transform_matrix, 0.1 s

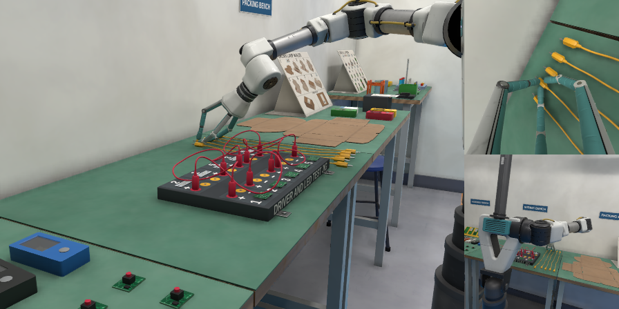R 767 -194 814, 70 -2 -72, -72 3 -70, 11, tips 0 -10 200, 13 5 199, -11 4 199. Base. Camera 107 947 1102, 42 -87 -25, -90 -44 1
matrix: -0.031 -0.716 0.697 0.767 -0.999 0.027 -0.017 -0.194 -0.007 -0.698 -0.716 0.814; gripper: 0.011; thumb: 0.000 -0.010 0.200; index: 0.013 0.005 0.199; middle: -0.011 0.004 0.199
base: 0.000 0.000 0.000

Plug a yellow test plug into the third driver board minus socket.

matrix: -0.030 -0.718 0.696 0.768 -1.000 0.024 -0.019 -0.194 -0.003 -0.696 -0.718 0.815; gripper: 0.000; thumb: 0.000 -0.004 0.197; index: 0.003 0.002 0.196; middle: -0.001 0.001 0.196
